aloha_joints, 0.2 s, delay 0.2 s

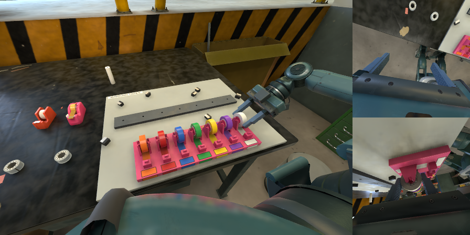R joints 101 98 -108 104 132 -78 -87, 338 -377 71, 6 71 -71, -100 8 0, 50. L joints 12 127 19 113 -43 100 -150, 289 337 312, 0 0 -100, 0 -100 0, 110. Torso joints 267. Base. Head -22 45. Camera 105 -30 418, 66 -26 -70, -37 -93 0
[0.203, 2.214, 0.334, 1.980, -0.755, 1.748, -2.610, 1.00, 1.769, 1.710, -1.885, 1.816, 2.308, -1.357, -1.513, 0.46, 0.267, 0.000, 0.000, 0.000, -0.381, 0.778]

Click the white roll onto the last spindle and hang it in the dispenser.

[0.204, 2.213, 0.334, 1.980, -0.755, 1.748, -2.610, 1.00, 1.766, 1.710, -1.888, 1.817, 2.307, -1.352, -1.517, 0.61, 0.267, 0.000, 0.000, 0.000, -0.381, 0.778]
